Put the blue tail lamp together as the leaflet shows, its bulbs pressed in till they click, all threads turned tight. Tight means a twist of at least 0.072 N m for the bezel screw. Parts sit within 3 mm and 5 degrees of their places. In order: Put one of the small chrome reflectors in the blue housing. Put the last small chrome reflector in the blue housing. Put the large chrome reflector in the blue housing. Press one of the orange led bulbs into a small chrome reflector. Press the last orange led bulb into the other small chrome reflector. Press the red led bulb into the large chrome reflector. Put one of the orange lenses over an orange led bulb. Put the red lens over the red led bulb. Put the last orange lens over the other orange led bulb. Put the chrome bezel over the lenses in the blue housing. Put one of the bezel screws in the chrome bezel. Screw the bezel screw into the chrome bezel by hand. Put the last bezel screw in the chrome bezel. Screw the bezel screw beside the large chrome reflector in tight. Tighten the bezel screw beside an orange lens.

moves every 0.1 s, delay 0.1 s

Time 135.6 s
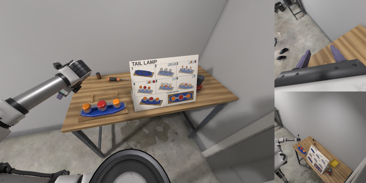C545 R400596343430570514520500598067e408555251

B511546499
B511545499
B510544499
B510543499
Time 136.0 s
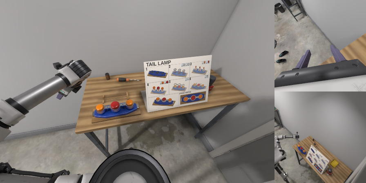C545 R400596343430570514520500598067e408555251

B510542499
B510541499
B509539499
B509537499
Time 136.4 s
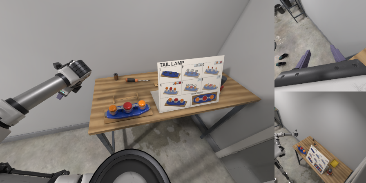C545 R400596343430570514520500598067e408555251

B508534499
B507531499
B506528499
B506525499
